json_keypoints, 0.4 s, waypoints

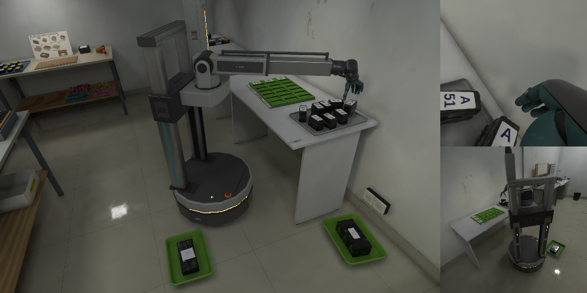R 854 246 870, -2 1 -100, 45 89 -1, 93, tips 15 -12 121, 21 105 118, 4 107 122, -13 107 118, -29 103 97. Base. Camera 701 -1399 1587, -33 75 -57, 93 35 -8
{"arm": {"points": [856.6, 245.2, 990.3, 828.4, 195.4, 870.6, 879.0, 296.5, 870.0], "thumb": [15.0, -11.8, 120.8], "index": [21.3, 105.3, 118.2], "middle": [4.2, 107.3, 121.7], "ring": [-12.7, 107.4, 118.4], "little": [-28.7, 103.4, 97.2]}, "base": [0.0, 0.0, 0.000]}

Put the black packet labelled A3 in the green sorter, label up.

{"arm": {"points": [870.8, 250.0, 973.0, 845.5, 199.2, 853.1, 893.4, 301.6, 852.9], "thumb": [15.0, -11.8, 121.8], "middle": [4.2, 106.2, 121.7], "ring": [-12.7, 108.0, 118.1]}}
